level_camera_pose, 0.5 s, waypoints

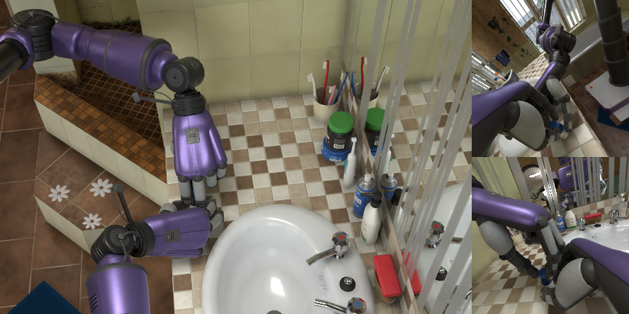R -171 1566 1056, 9 63 77, 99 -1 -11, 26, tips 26 55 217, 41 107 219, 12 108 219, -18 75 98, -39 73 89. L -171 1511 1066, 2 100 -1, -16 2 99, 16, tips 27 -61 217, 42 -105 220, 11 -102 218, -17 -75 98, -39 -74 89. Camera 2458, -3 79 62, 100 4 0
R457892514509563577599499489026t500500500i500500500m500500500r500500500l500500500 L457878517502600499484502599016t500500500i500500500m500500500r500500500l500500500

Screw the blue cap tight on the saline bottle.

R457892514509564577599499489012t501525492i498490497m499487494l501499500 L457878516500600500575500566002t501484495i498509497m500505498l501500500
